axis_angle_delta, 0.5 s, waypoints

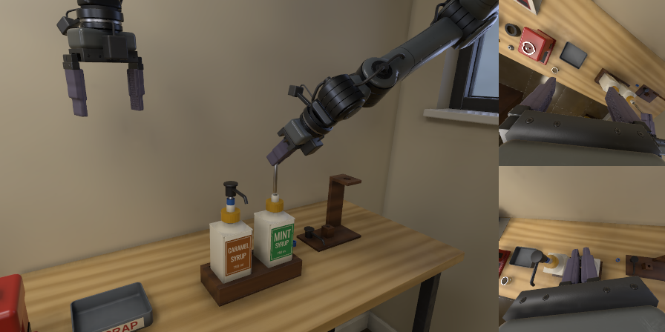R 389 33 302, 60 39 -70, 54 -84 0, 8. L 326 369 429, 3 0 -100, 59 -81 2, 94. Base. Camera -289 283 485, 93 -26 -27, -26 -97 2

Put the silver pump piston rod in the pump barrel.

right position: 0.0 -0.2 -0.5; gripper: 0.0
left position: 0.0 0.0 0.0
base: 0.0 0.0 0.0
